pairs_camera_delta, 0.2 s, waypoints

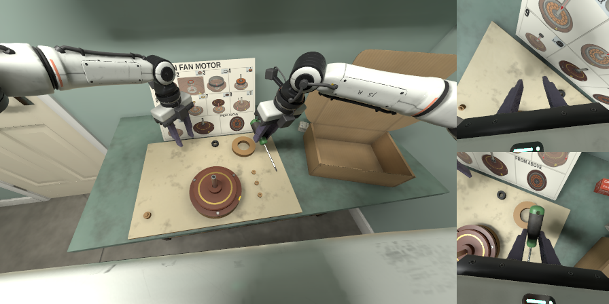R 118 -54 545, -17 43 89, 92 -25 30, 30. L -171 -54 599, 3 61 79, 57 -66 48, 50. Base. Camera 531, 0 -59 -81

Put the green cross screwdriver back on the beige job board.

R: position x=+41 y=+4 z=+29 rotation rx=-7.5 ry=+10.7 rz=+4.6 grip=-30 | L: position x=-3 y=+2 z=+12 rotation rx=+1.3 ry=-1.4 rz=+1.1 | base forward=+0 left=+0 turn_left=+0.0
